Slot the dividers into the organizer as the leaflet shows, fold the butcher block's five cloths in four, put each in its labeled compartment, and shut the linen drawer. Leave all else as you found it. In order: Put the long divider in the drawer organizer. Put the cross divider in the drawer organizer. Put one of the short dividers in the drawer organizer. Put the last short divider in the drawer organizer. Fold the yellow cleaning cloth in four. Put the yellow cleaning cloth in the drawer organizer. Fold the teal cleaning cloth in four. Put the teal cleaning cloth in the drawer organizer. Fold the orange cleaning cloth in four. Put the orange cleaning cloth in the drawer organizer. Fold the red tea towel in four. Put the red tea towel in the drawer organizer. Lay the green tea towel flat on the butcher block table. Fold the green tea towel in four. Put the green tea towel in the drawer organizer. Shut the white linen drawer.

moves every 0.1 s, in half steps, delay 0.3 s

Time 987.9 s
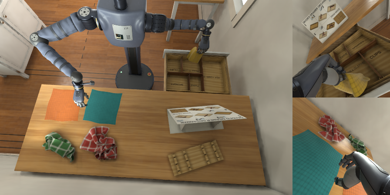C573 R390745319500600497486497401038t515520625i521573625m504574625r487574622l472576609e337673397 L619748434500600502506498600000t514463625i522450626m503449627r488453622l472451609e553721481

L497530486516500498500
L498532484517500500500
L500534483517500500500
L500534483517500500500
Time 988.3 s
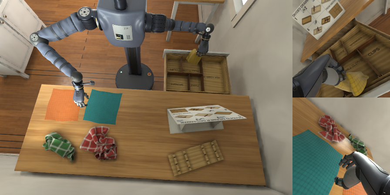C573 R390745319500600497486497401038t515520625i521573625m504574625r487574622l472576609e337673397 L619753432501599513506487599000t514463625i522450625m503449627r488453622l472451609e555721480

L500534483516500498500
L499536480514500497500
L498538477511500498500
L498540477510500499500
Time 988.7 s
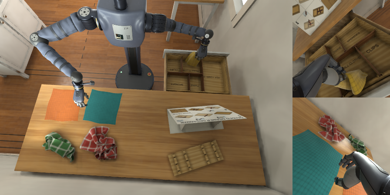C573 R390745319500600497486497401038t515520625i521573625m504574625r487574622l472576609e337673397 L619761429501597525506475597000t514463625i522450625m503449627r488453622l472451609e557721479

L498540477507500500500e503518478
L500540476
L500540476
L498540477496500499500
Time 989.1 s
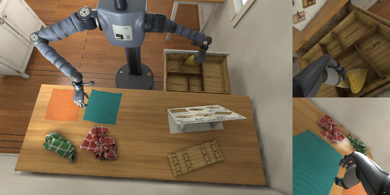C573 R390745319500600497486497401038t515520625i521573625m504574625r487574622l472576609e337673397 L618769425502594534505466594000t514463625i522450625m503449627r488453622l472451609e559723475

L497538479493500500500
L499536480490500501500
L500536483486500500500
L498534484483500500500
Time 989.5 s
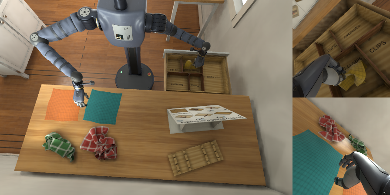C573 R390745319500600497486497401038t515520625i521573625m504574625r487574622l472576609e337673397 L618779419502594534505466594000t514463625i522450625m503449627r488453622l472451609e558728470

L498530489483500500500
L499528490483500500500
L500526493486500500500
L499520494488500499500
